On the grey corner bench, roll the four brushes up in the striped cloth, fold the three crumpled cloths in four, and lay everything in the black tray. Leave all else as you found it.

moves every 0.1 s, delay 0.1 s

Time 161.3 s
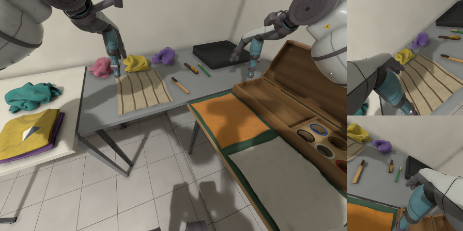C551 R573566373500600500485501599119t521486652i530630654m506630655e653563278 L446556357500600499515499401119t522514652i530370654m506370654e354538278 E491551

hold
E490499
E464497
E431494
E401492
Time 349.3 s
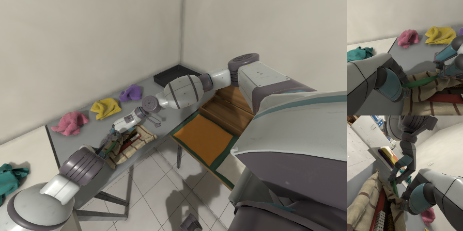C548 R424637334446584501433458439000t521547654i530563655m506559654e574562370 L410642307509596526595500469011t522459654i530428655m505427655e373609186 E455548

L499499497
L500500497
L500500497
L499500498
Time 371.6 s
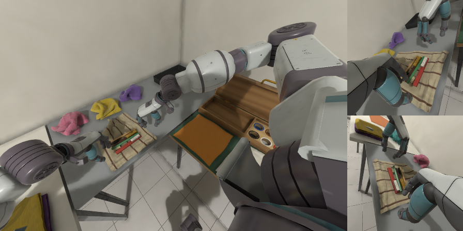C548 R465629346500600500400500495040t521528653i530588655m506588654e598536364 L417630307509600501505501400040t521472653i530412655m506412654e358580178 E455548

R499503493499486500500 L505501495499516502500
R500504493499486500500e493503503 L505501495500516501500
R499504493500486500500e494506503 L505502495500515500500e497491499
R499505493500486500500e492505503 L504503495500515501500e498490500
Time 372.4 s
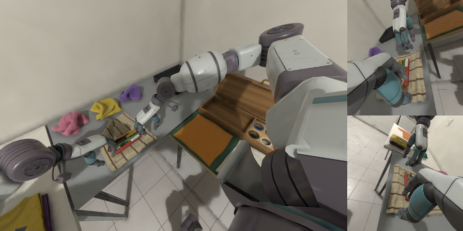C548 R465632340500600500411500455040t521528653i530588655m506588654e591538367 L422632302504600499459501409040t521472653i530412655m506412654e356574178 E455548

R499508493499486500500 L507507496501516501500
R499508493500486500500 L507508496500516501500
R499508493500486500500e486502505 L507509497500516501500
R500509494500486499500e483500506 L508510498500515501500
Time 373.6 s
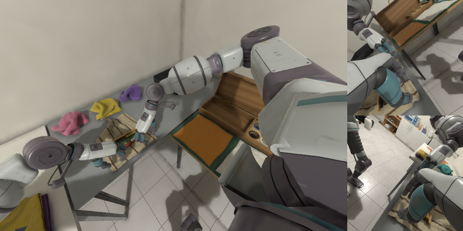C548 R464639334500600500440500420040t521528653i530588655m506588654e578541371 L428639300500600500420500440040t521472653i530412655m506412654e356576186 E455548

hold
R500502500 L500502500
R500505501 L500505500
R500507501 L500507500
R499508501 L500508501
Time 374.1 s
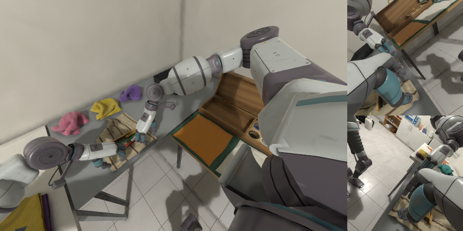C548 R464641334500600500440500420040t521528653i530588655m506588654e578541371 L428640300500600500420500440040t521472653i530412655m506412654e356576186 E455548

R499509501 L500509501
R499509501 L501510501
R499508500 L501509501
R499507500 L500507501
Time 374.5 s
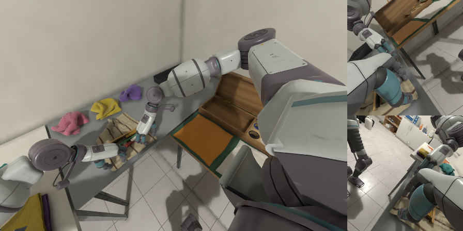C548 R464645334500600500440500420040t521528653i530588655m506588654e576543371 L428645300500600500420500440040t521472653i530412655m506412654e357579186 E455548

R499505500 L500505501
R500504500 L500504500
R500502500
hold
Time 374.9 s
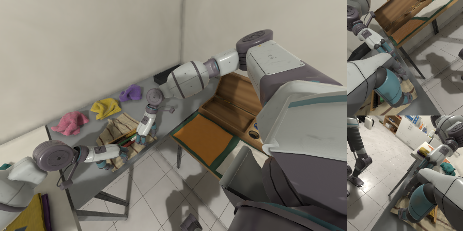C548 R463647334500600500440500420040t521528653i530588655m506588654e576544371 L428647300500600500420500440040t521472653i530412655m506412654e358580186 E455548

hold
R500501500 L500500500
R500502500 L500502500
R500503500 L500503500
R500503500 L500503500
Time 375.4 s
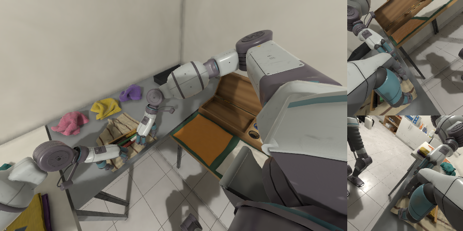C548 R463647334500600500440500420040t521528653i530588655m506588654e576544372 L428647300500600500420500440040t521472653i530412655m506412654e358580186 E455548

R500503500 L500503500
R500503500 L500503500
R500503500 L500503500
R500503500 L500503500
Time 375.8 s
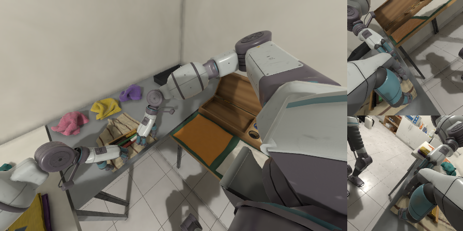C548 R463648334500600500440500420040t521528653i530588655m506588654e575545372 L428648300500600500420500440040t521472653i530412655m506412654e358580186 E455548

hold
hold
Rt500505500i500497500m500497500 L501503501t500494500i500504500m500503500
R499503499t500506500i500495500m500495500 Lt500493500i500505500m500505500
R498503499t500506500 L502503502t500493500i500505500m500505500
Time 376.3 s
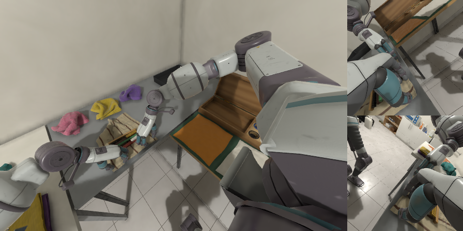C548 R463648334500600500440500420037t521529653i530587655m506587654e575545372 L428648301500600500420500440037t521471654i530414655m506413654e358581187 E455548

R498503498t500505500i500495500m500495500 L502503502t500494500i500505500m500505500
R498503499t500505500i500495500m500495500 L502503502t500495500i500506500m500505500
R498503499i500495500m500495500 L502503502t500494500i500506500m500505500
R499503499t500505500i500494500m500495500 L502503502t500494500i500506500m500505500
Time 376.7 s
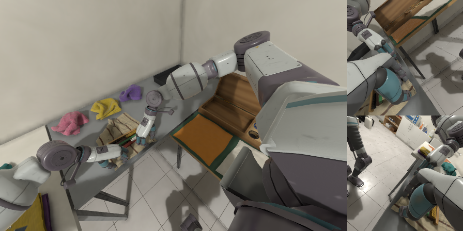C548 R462648333500600500440500420025t521535653i530581655m506580654e574545372 L429648302500600500420500440024t521465654i530420655m506420655e358581188 E455548

R499503498t500505500i500494500m500495500 L502503501t500494500i500507500m500505500
R498503499t500505500i500494500m500495500 L502503501t500493499i500507499m500505500
R498503499t500505500i500493500m500495500 L502503501t501493499i500508499m500505500
R499503499t500505500i500493500m500495500 L501503502t501494500i500507500m500505500
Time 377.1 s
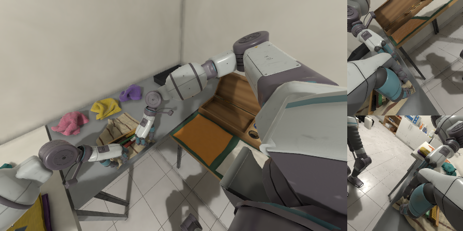C548 R461648332500600500440500420014t521540653i530575655m506574655e573545372 L430648302500600500420500440011t521457653i530426655m506426655e358581189 E455548

R499503498t500505500i500492499m500495500 L501503501t500496500i500501500m500505500
R499503499t500505500i500491499m500495500 L501504501t500496500m500505500
R499503499500500499500t500505500i500492499m500495500 L501504501t500495500m500506500
R499502499t500506500i500493499m500495500 L501503501t500495500m500506500
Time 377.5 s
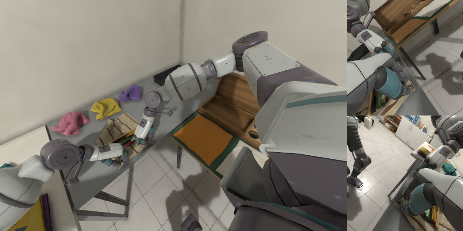C548 R461648332500600500439500420000t521546654i530567655m506567655e572545373 L431648303500600500420500440001t521452654i530428655m506433655e358582190 E455548

Rt501506500i500493499m500494500 L501503501t500494500m500506500
R500503500t501504499i500496499m500499500 Lt500493498i500504499m500503498
Rt501514496i499489496m500496498 Lt501484495i500511497m501506497
Rt502523492i499483494m501493496 Lt502475490i499516494m501509495
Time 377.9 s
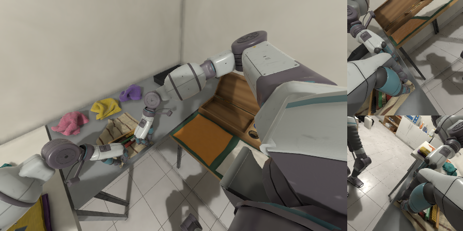C548 R460648331500600500439500420000t521547654i530566656m506564655e572545373 L431648303500600500420500440000t521450654i530429655m505435655e358582190 E455548

Rt503529489i498479492m501491496 Lt503473489i499516494m501510495
hold
Li500516494
R500502501
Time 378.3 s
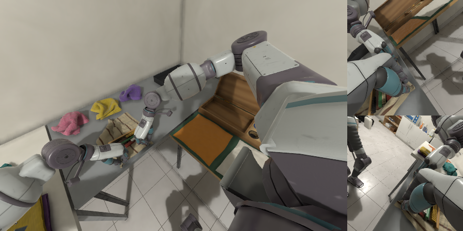C548 R461648331501600500439500420000t519548654i525565655m506562655e572545373 L431648303500600500420500440000t522449654i530430655m505436655e358582190 E455548

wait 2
R500500501 L500501500
R500498501 L500499500
R500496501 L499496501
R499493501 L498493501
R499492502500500501500 L498492501499500500500
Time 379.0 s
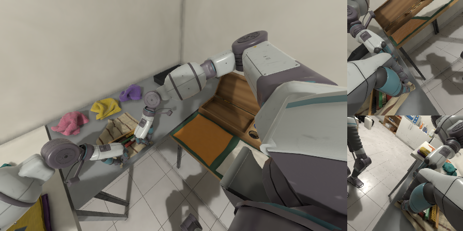C548 R461647331501600500440500420000t519548654i526565655m506562655e573545372 L432647303500600500420500440000t522449654i531430655m505436655e358581190 E455548

R498492502 L498493501
R498493502499501499500 L498493502499500499500
R498493503 L498493503498500498500
R497494504499501498500 L497494504498499498500
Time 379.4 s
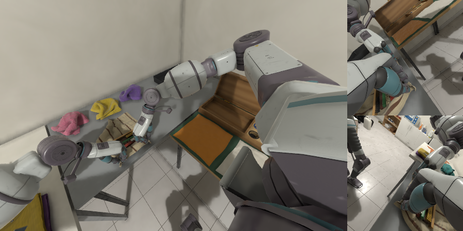C548 R460644332500600499439500421000t519548654i526565655m506562655e573544372 L431644304500600499420500440000t522449654i531430655m505436655e358580191 E455548

R496494504498501497500 L496494504497498498500
R495494504497501497500 L495495504497498498500
R495494505497501497500 L495495505497499498500
R496496504498501497500 L495496504497499498500
